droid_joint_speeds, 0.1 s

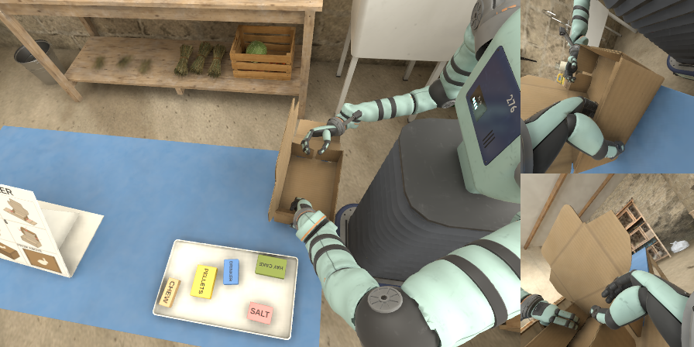R joints -6 13 -15 96 124 -41 -13, 389 -71 874, 10 99 -6, 99 -9 14, 22, tips 21 27 103, 18 62 105, 5 60 105. L joints 82 54 -117 105 27 -9 21, 436 135 831, 40 3 -91, 8 99 7, 38, tips 13 -18 105, 17 -72 105, 3 -66 105. Torso joints 301. Base. Camera 440 425 1616, 13 -47 -87, -99 -14 -7

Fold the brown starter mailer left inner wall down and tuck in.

[0.05, 0.04, -0.05, -0.02, -0.16, 0.09, 0.01, 0.61, 0.000, 0.000, 0.000, 0.000, 0.000, 0.000, 0.000, 0.000, 0.000, 0.25, -0.20, -0.31, -0.08, 0.27, -0.01, 0.13, 0.57, -0.010, -0.011, 0.000, 0.000, 0.000, 0.000, 0.000, 0.000, 0.000, -0.001, 0.000, 0.000, 0.00]
